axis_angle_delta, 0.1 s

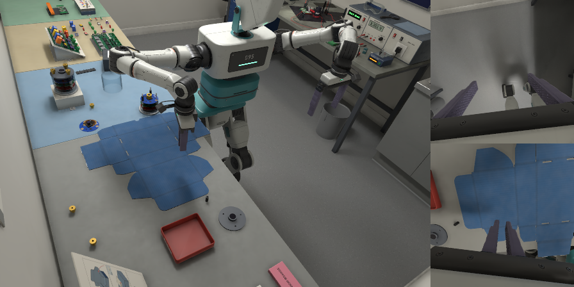R 363 -422 134, 0 0 -100, -97 25 0, 16. L 490 155 235, 0 0 -100, 0 -100 0, 128. Base. Camera 1113 -828 948, -59 44 -68, 50 86 11

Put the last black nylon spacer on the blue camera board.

right position: 1.9 0.1 0.5; rotation: 0.00 0.00 1.00 6.0; gripper: 2.5
left position: 0.0 0.0 0.0
